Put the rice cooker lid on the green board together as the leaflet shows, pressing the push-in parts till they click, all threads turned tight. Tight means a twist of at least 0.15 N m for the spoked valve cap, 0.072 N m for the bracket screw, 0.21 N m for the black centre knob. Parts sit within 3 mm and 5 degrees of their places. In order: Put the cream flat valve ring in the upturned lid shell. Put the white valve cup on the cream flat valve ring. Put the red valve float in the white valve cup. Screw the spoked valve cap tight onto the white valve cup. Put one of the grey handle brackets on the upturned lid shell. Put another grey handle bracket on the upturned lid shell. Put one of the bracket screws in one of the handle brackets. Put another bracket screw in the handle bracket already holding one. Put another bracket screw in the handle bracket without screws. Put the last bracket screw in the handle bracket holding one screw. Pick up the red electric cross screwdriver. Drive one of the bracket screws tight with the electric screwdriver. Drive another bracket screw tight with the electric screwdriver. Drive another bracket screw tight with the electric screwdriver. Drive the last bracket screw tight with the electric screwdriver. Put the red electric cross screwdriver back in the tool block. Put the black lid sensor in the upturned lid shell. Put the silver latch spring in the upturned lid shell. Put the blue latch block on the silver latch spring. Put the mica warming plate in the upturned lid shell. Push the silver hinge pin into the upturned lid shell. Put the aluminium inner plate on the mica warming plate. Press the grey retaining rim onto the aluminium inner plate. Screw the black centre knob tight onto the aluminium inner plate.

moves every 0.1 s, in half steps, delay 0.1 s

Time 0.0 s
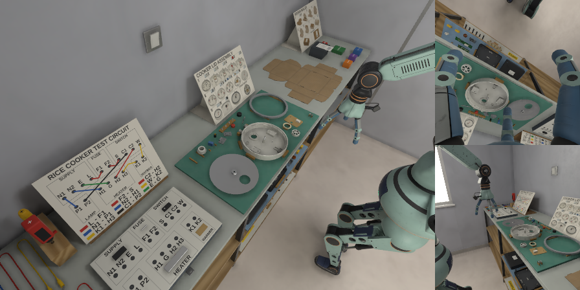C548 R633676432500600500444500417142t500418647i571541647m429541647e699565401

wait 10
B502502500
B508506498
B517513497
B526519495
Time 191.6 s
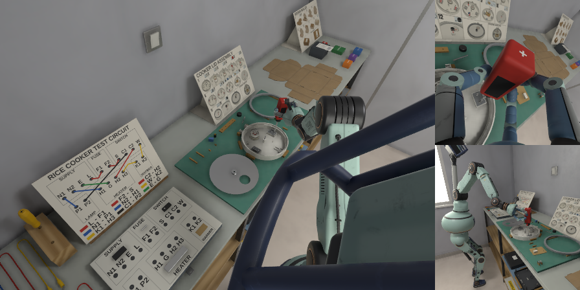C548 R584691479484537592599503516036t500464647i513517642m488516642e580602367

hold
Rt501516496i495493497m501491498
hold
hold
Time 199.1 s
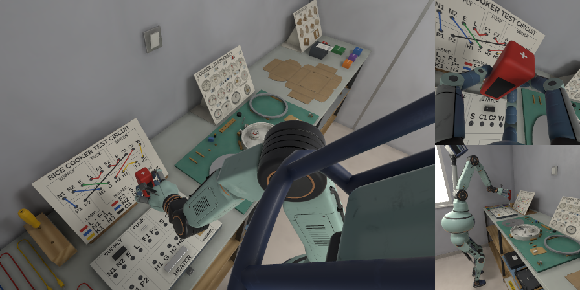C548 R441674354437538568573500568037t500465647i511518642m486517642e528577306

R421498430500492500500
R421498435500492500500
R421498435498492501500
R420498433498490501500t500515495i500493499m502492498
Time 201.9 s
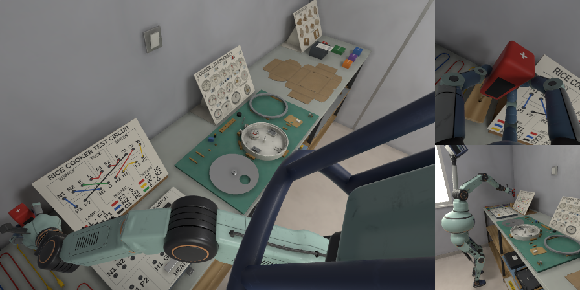C548 R365681328425540553558500581037t500464647i511518642m486517643e490618297

R500510500
hold
hold
hold
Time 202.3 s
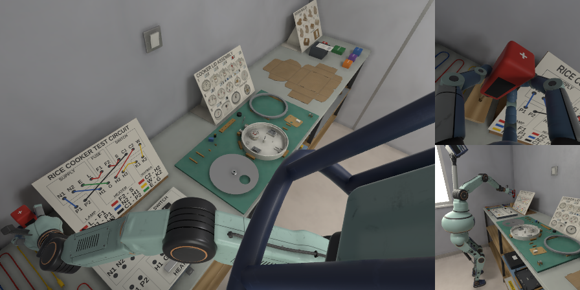C548 R365683328425540553558500581037t500464647i511518642m486517643e490619297

hold
R502508499
R502520499t500510497m502494498
R500528500
R501534502
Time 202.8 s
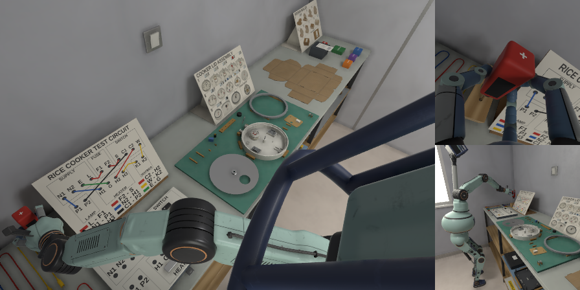C548 R365686328425540553558500581037t500464647i512518642m486517643e489621297

R500538500t500511497i500494499m503494498
R500536500t500513497i499494499m504493498
R500530500i499494498m504493497
R500522500t500510498i499496499m503495498
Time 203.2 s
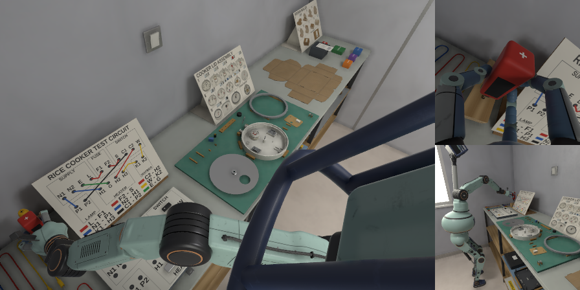C548 R365694328425540554558500581036t500464647i511518642m486517642e487626297

R502512499t500503499i500499499m501498499
Rt500499500i501501501m499501501
R500500500t500497500i504502501m497502501
Rt500495500i505502501m495503501
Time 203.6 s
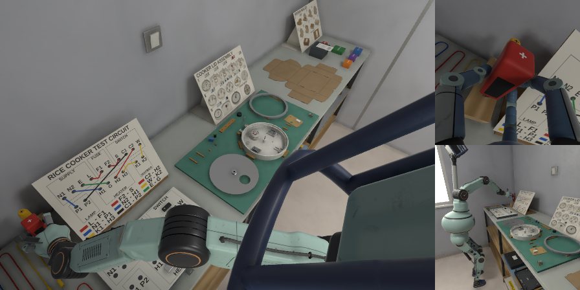C548 R365696328425540553558500581040t500462648i512519642m485518643e486627297

Rt500489499i521506503m481507502
Rt500492499i521504504m481504503
Rt500498499i518502503m484502502
Rt500503500i510500502m491500502
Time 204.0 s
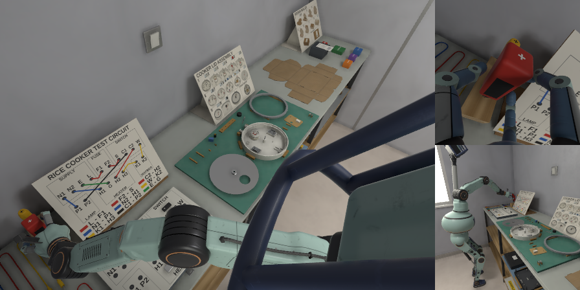C548 R365696328425540553558500581066t500453647i530523645m469523645e486627297

Rt500503500i505499501m496499501
Rm497499501
Ri502500500
Rm499500500
Ri501500500
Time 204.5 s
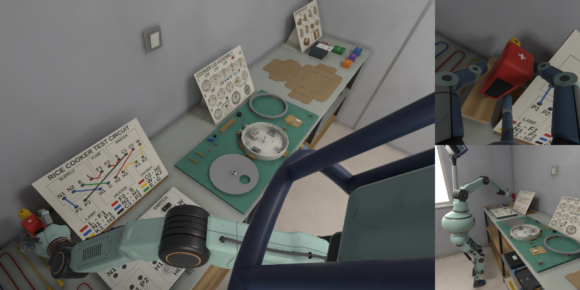C548 R365696328425540553558500581071t500456647i537522647m462522647e486627297

hold
R502498499
R507496496
R515492490
R527486479
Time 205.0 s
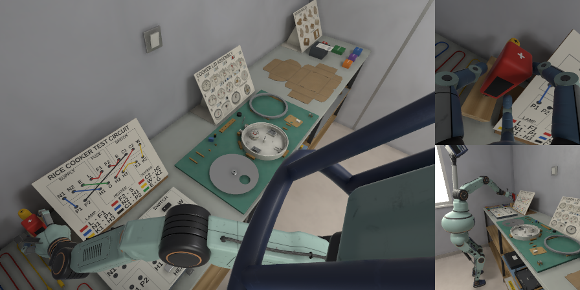C548 R366695327425540553558500581071t500456647i538522647m462522647e487624296

R538480474
R543478471
R541478470
R531484477
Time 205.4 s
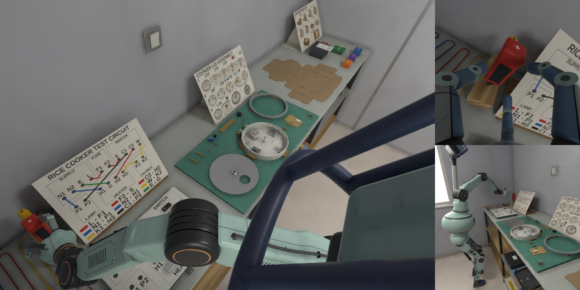C548 R375690321425539553558500582071t500456647i538522647m462522647e492614294

R519490485
R508496494
hold
R500500500
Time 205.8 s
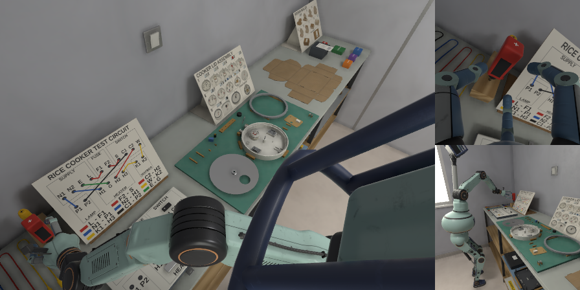C548 R378689319425539553558500581071t500456647i538522647m462522647e493611293

hold
R504498500502498499500t500506500i495497500m505497500
R521486498510490493500t500512500i490494500m511494500
R539474498522482486500t500512500i490494500
R555470506530474480500t500512500i490494500m511494500
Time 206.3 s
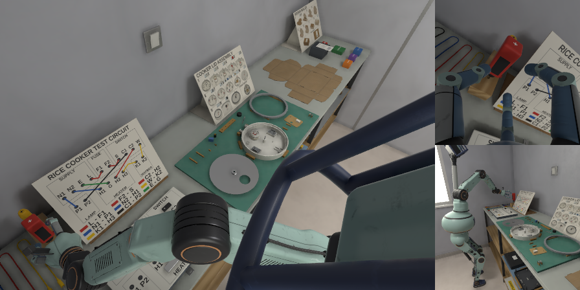C548 R384685318423539550549486586050t500467647i529517647m471517647e497605294

R561476513533468476500t500513500i490494500m511494500
R563490513532458470500t500503499i496498499m504498499
R561508505531452464500t500513495i483490493m517490493
R559522501531448459500t500503499i497498499m503498499
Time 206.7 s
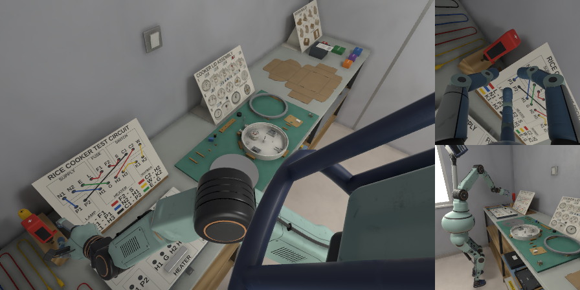C548 R396684320419545537519460590031t500476645i520512645m480512645e507593299

R556532500529444456500t500514495i485491493m515491493
R552542509527442452500t500498502i503502503m496502503
R550550523528442450500t500504499i493496498m507496498
R547552539528446450500t500494503i507504504m493504504
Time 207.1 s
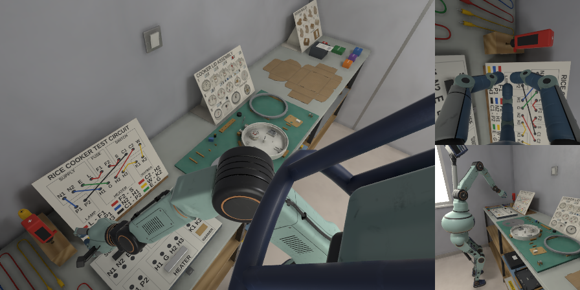C548 R408693321427566515465444575016t500483644i513508644m487508644e513588306

R546552555526450450500t500496502i505503503
R548548572523456450500
R550546589521460449500
R550538596515470451500
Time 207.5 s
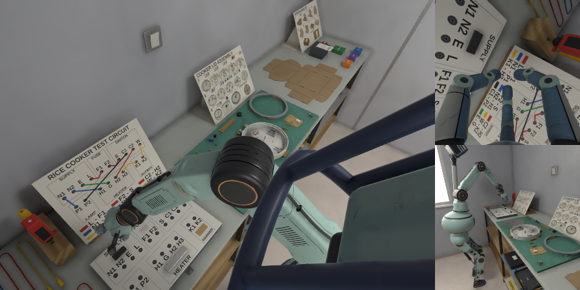C548 R421706339456589508420457542026t500479646i518510647m482510646e512592314

R549530594508478455500
R549522585501486459500
R549518578496492462500
R547512566494494467500
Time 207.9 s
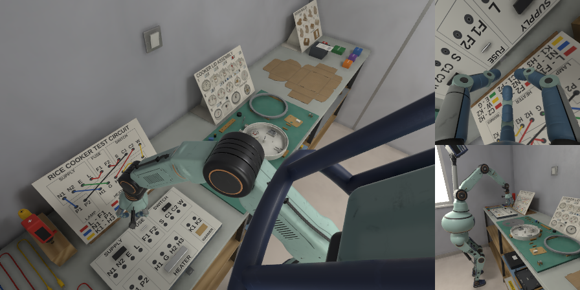C548 R431710355480598506408480533026t500479646i518511647m482510646e509599324

R545506553492494472500
R544500541493496477500
R540498529494498480500
R523498515496498488500
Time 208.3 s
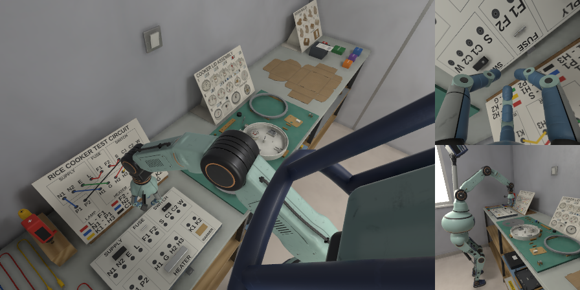C548 R441711364498600500405498530026t500479646i518511647m482510646e509603330

R507500505
hold
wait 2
B500499500
B500496500
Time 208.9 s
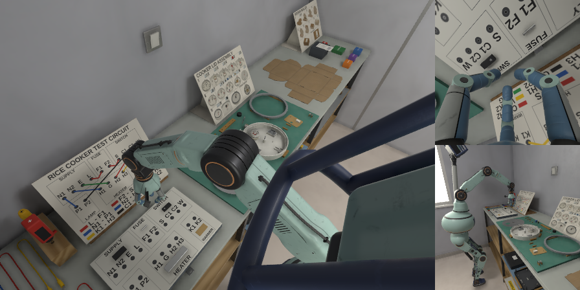C548 R442711365500600499404500530026t500479646i518511647m482510646e509604330

B500493500
B500491500
B500488500
B500485500
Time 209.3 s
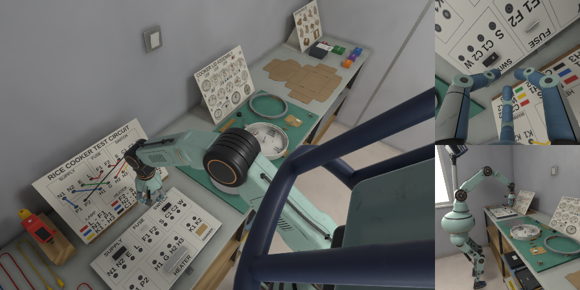C548 R445711368500600499404500530026t500479646i518511647m482510646e511604333

B501482500
B501480500
B500478500
B500475500
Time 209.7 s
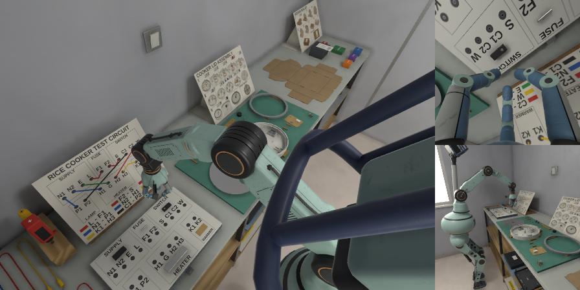C548 R449711374500600499404500530026t500479646i518511647m482510646e516604340

B501473500
B501472500
B500470500
B500468500
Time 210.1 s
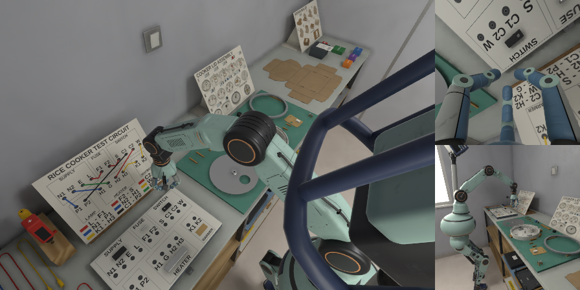C548 R457711385500600499404500530026t500479646i518511647m482510646e524604350

B501466500
B501465500
B501464500
B501463500
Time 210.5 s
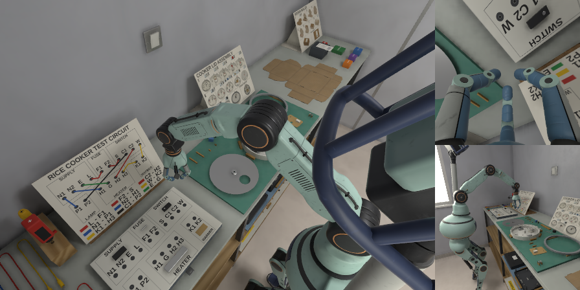C548 R467711397500600499404500530026t500479646i518511647m482510646e533604363

B500462500
B500461500
B501461500
B501461501
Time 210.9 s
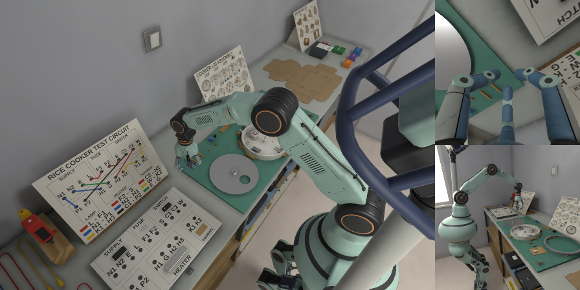C548 R476711409500600499404500530026t500479646i518511647m482510646e544604376

B501461501
B501462500
B500461500
B500461500
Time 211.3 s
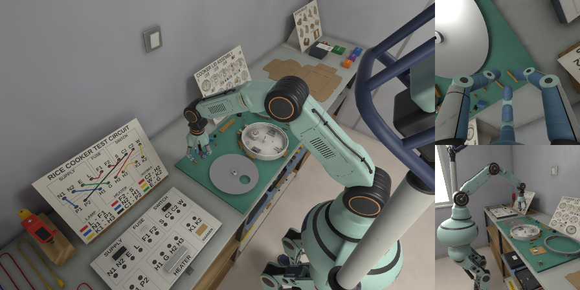C548 R487711424500600499404500529026t500479646i518511647m482510646e554604390

B501463500
B501464500
B501465500
B501466500
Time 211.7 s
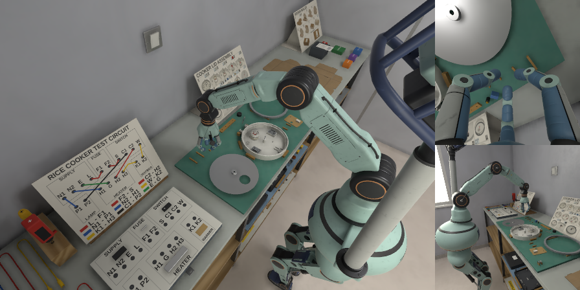C548 R496711436500600499404500529026t500479646i518511647m482510646e564604403

B500467500
B500469500
B500472500
B501473500
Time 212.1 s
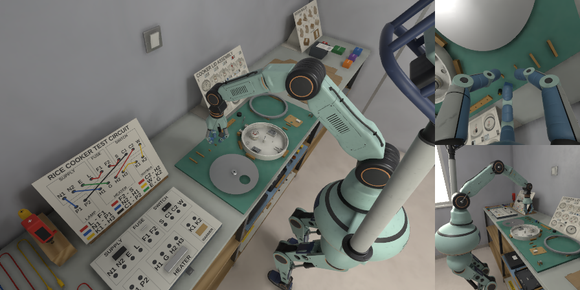C548 R505711447500600499404500529026t500479646i518511647m482510646e572604414

B501475500
B501478500
B500480500
B500482500
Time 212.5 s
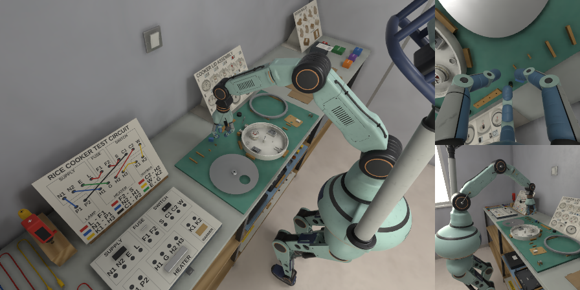C548 R511711456500600499404500529026t500479646i518511647m482510646e578604422

B500484500
B500488500
B500490500
B500493500
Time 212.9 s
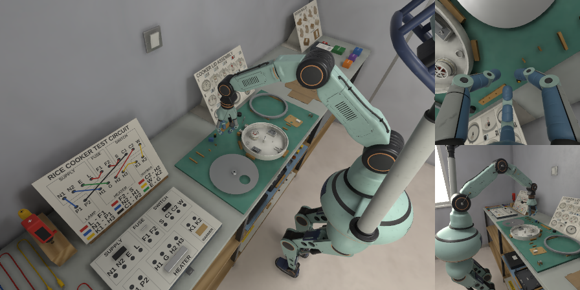C548 R515711461500600499404500529026t500479646i518511647m482510646e582604427

B500496500
hold
hold
hold
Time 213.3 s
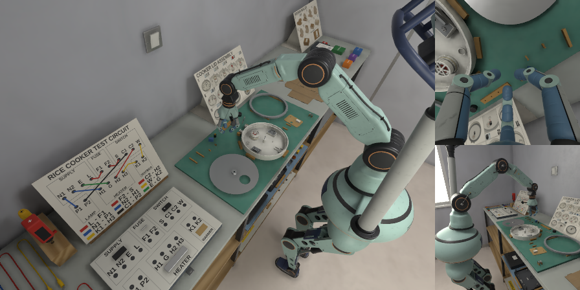C548 R516711462500600499404500529026t500479646i518511647m482510646e582604427

hold
hold
R492504506500498500500
R482510514500494500500
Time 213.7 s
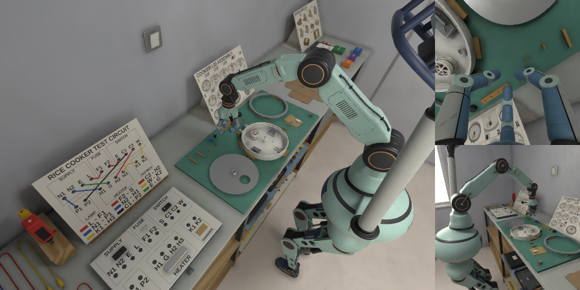C548 R516711462500600499404500529026t500479646i518511647m482510646e582605428

R469518527500488500500
R456524541500482500500
R452536543500482500500
R457544538501484502500
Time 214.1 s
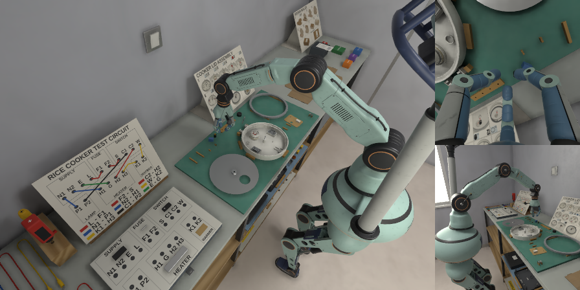C548 R508715469501600499402501519026t500479646i518511647m482510646e576618432

R472540524503490501500
R488530508503496501500
R498516501
hold
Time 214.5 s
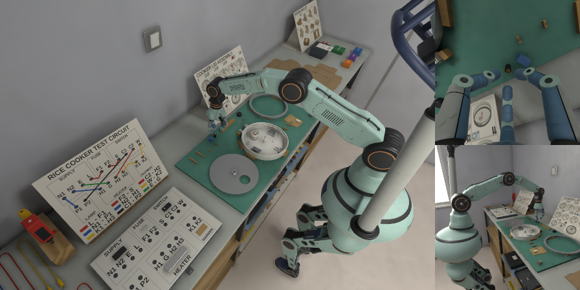C548 R503723473500600500401501513026t500479646i518511647m482510646e573627434

hold
hold
R498508501
R496520502
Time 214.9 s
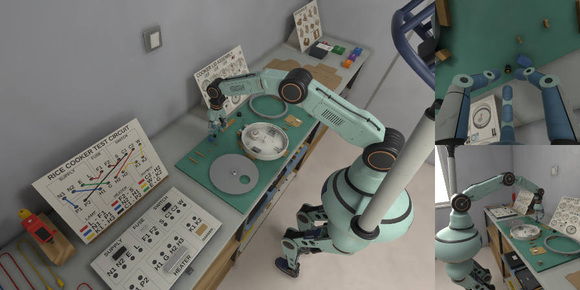C548 R503723473500600500401500513026t500479646i518511647m482510646e573627434

R498528501
R500530500
R500528500
R498522501
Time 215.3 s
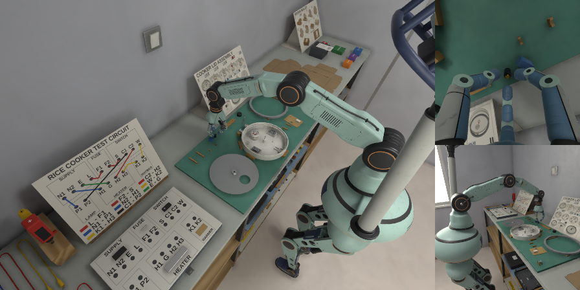C548 R503730473500600500401500513026t500479646i518511647m482510646e572631435

R500514500
hold
hold
hold
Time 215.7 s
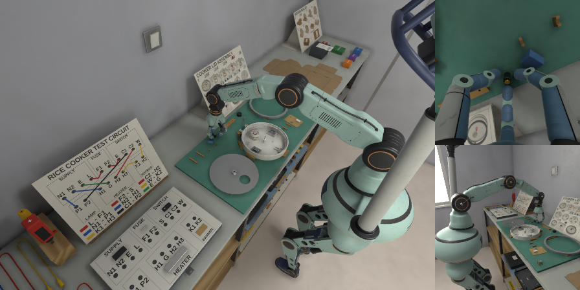C548 R503732473500600500401500513026t500479646i518511647m482510646e571632435

hold
Rt500504500i496497500m503498500
hold
Rt500505500i495497500m503498500
Rt500504500i495497499m504498500
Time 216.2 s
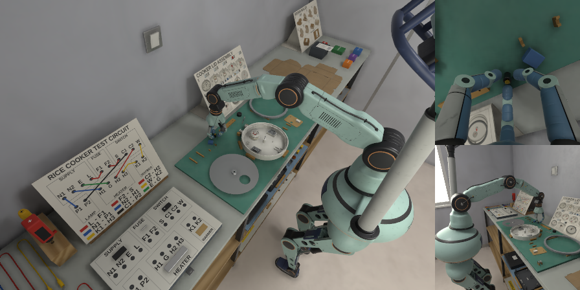C548 R503732473500600500401500513018t500483646i515508647m485509646e571632435

Rt500504500i495498500
Rt500504500i495498500m504498500
Rt500505500i498499500m504498500
Rt500499500i501500499m502499500
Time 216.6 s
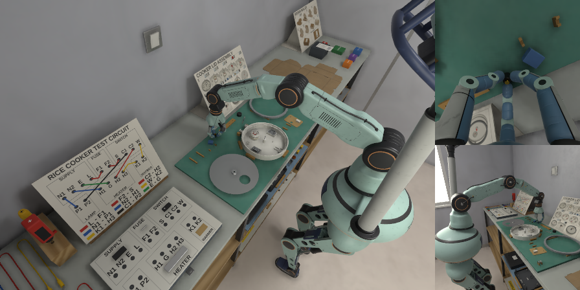C548 R503732473500600500401500513012t500486647i511507647m487507647e572632435

Rt500503498i495496497m504498498
Rt500506497i491494495m506496496
Rt500505498i492496497m505497497
Ri494497497
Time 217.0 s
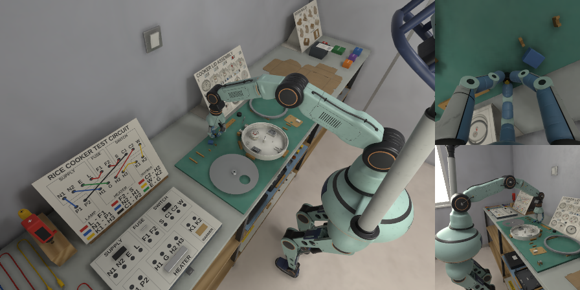C548 R503732473500600500401500513010t500487647i510506646m488507646e571632435

hold
hold
R500486500
R502470499498498501500
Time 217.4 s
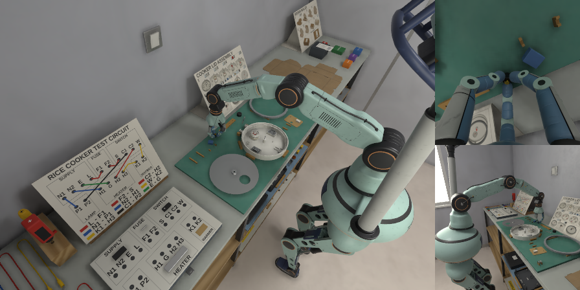C548 R503732473500600500401500513010t500487647i510506646m488507646e572631435

R508450498
R522436495500496500500
R554448488500490500500
R588472479499486498500
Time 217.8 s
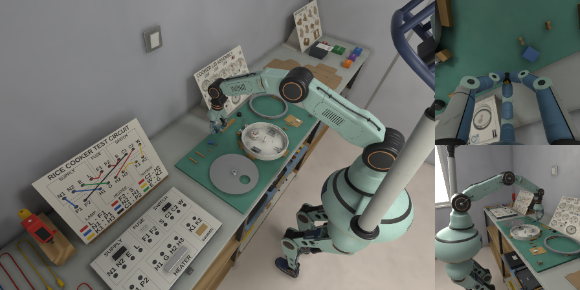C548 R506720472499600500401499510010t500487647i510506646m488507646e577618433

R610488473499482498500
R618496471500480500500t500506497i493496497m506497497
R613502471499482498500i493495496m507496496
R602508475499484498500t500507497i492495496
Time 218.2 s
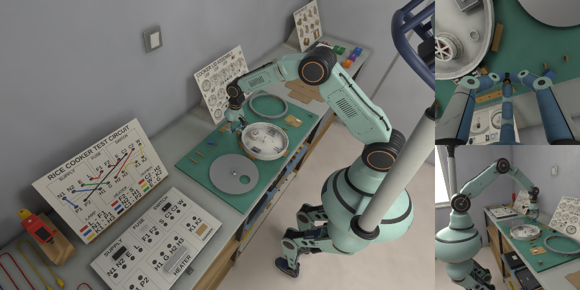C548 R533718466499600500400499495010t500487646i510506647m488507646e589598430

R574526482499488498500t500506497
R546540490499492498500t500505498i493496497m506497497
R521542493i494496497m505497497
R507532496t500504498i495496497
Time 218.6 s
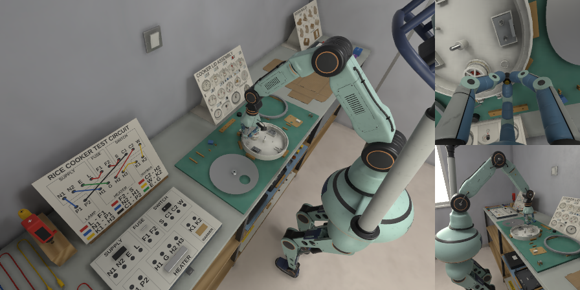C548 R545725463500600499401499488010t500487646i510506647m488507646e592596431

R500518500
R500508500m505498498
hold
R500500500
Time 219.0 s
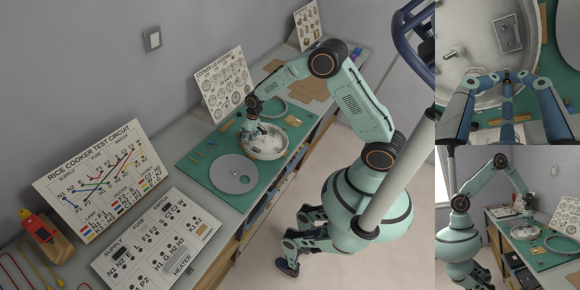C548 R545728463500600499401500488010t500487646i510506647m488507646e591598432

hold
hold
R500502500
R502506499499500498500
R502508499
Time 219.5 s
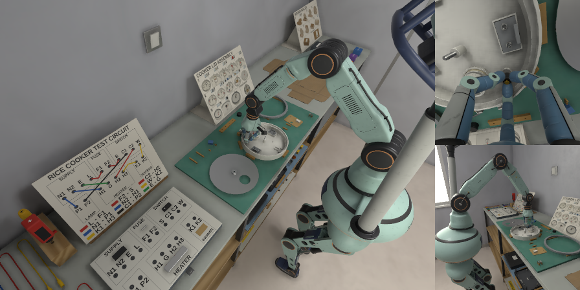C548 R545729463501600499401500488010t500487646i510506647m488507646e590598432

R500508500
hold
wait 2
R500502500
R502504499
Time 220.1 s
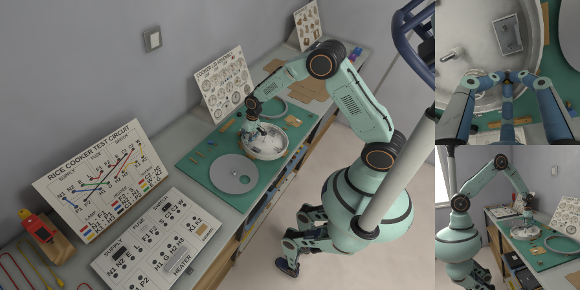C548 R545729463501600499401500488010t500487646i510506647m488507646e590599432

R502506499
R500506500
hold
R500502500
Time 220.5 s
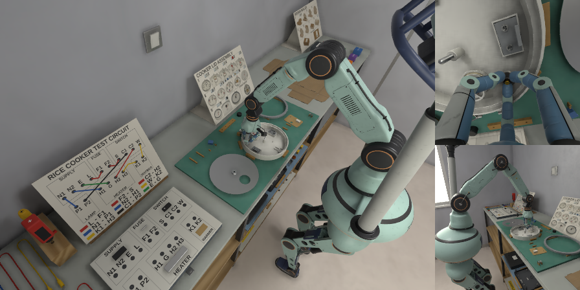C548 R545731463501600499401501488010t500487646i510506647m488507646e590600433

hold
hold
R500506500t500510495i488493493m511493493
R500510500t500517490i479488486m520488486
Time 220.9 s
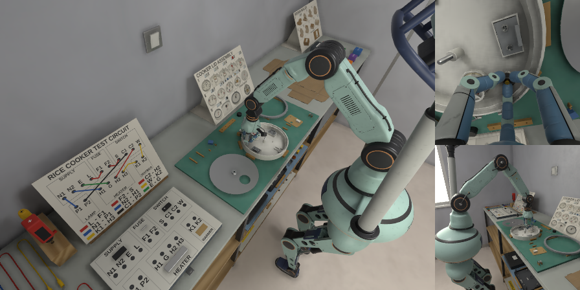C548 R545731463501600499401500488010t500487646i510506647m488507646e589600433

R500512500t500521487i474485480m525485481
R500516500t500524485i471483477m528484478
R500520500t500526483i468482473m530483475
R500526500t500528481i465480468m533482471
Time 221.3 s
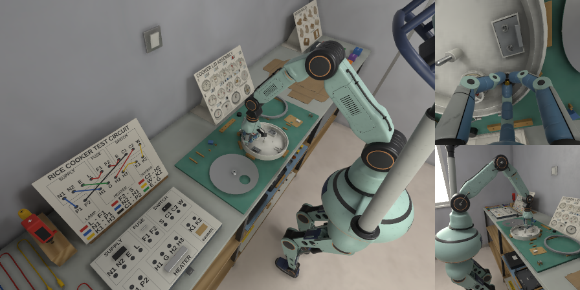C548 R545731463500600499401500488007t500488645i510505646m489505645e589600433

R500528500
R500532500500500496500
hold
hold
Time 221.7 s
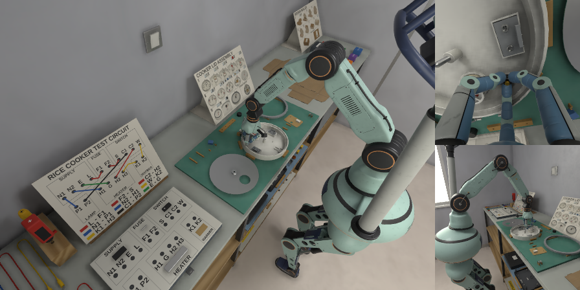C548 R545732463499600500401499488007t500488645i509505645m489505644e589600433

R500524500
R500518500
R500510500
R500504500t500521487i472485478m526486480
